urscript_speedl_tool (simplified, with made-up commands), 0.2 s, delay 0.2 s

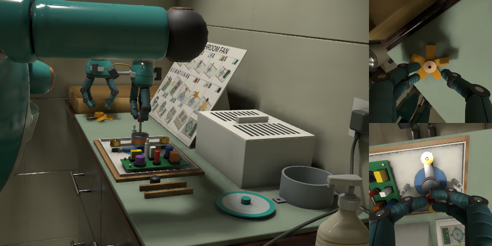R -94 264 1029, -1 100 0, -29 0 96, 5, tips 0 -13 129, 12 8 130, -12 10 131. L -258 299 1344, 0 100 0, 97 0 -24, 37, tips 0 28 146, 12 -26 146, -12 -26 147. Base. Camera 362, 1 25 97, 100 -6 0

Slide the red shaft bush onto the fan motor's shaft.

right: speedl(in_tool([0.000, 0.000, 0.025, 0.00, 0.00, 0.00]), a=5)
right: rq_move(255)
right: set_thumb([0.000, 0.000, 0.000])
right: set_index([0.000, 0.000, 0.000])
right: set_middle([0.000, 0.000, 0.000])
left: speedl(in_tool([0.000, 0.000, 0.000, 0.00, 0.00, 0.00]), a=5)
left: rq_move(181)
left: set_thumb([0.000, 0.000, 0.000])
left: set_index([0.000, 0.000, 0.000])
left: set_middle([0.000, 0.000, 0.000])
set_base([0.000, 0.000, 0.00])
